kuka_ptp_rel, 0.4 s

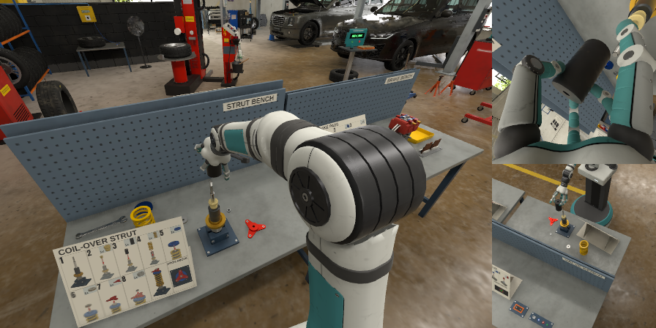R joints -7 9 108 -1 18 -89, 704 83 461, 69 8 -71, -12 99 0, 55, tips 0 -35 147, 90 -29 145, 21 29 146, -21 29 146, -89 -29 145. Torso joints 683. Base. Head -17 37. Camera 25 162 943, 76 -23 -61, -29 -96 0

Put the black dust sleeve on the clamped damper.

PTP_REL {A1 -1.81, A2 -2.32, A3 3.30, A4 0.03, A5 -0.94, A6 -0.31}
GRIP(40.6)
